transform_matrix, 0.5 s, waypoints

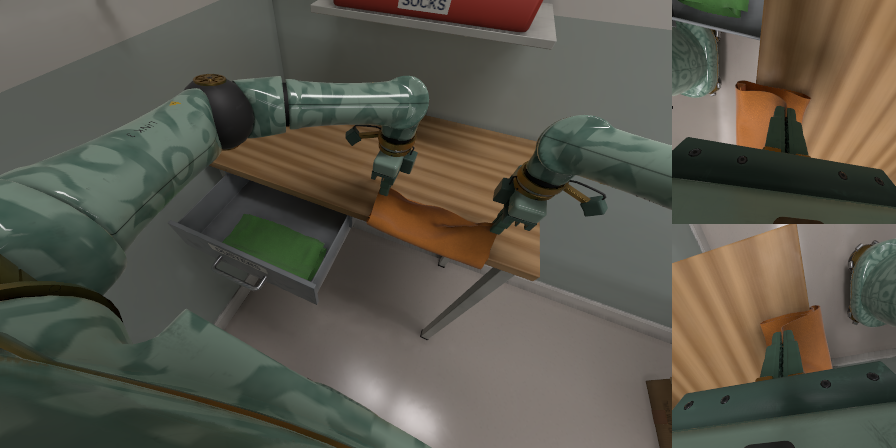R 583 -140 861, 2 -1 -100, -100 -1 -2, 2. L 581 108 863, 2 0 -100, 100 0 2, 2. Base. Head 26 54. Camera 157 31 1302, 52 25 -81, 44 -90 0
right matrix: 0.006 -1.000 0.023 0.583 -1.000 -0.006 -0.007 -0.140 0.008 -0.023 -1.000 0.861; gripper: 0.002
left matrix: 0.003 1.000 0.020 0.581 1.000 -0.003 0.001 0.108 0.001 0.020 -1.000 0.863; gripper: 0.002
base: 0.000 0.000 0.000
head: 0.450 0.949

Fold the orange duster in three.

right matrix: 0.007 -0.998 -0.059 0.591 -1.000 -0.007 -0.011 -0.139 0.011 0.059 -0.998 0.831; gripper: 0.003
left matrix: 0.003 0.998 -0.063 0.590 1.000 -0.003 -0.004 0.108 -0.004 -0.063 -0.998 0.831; gripper: 0.003
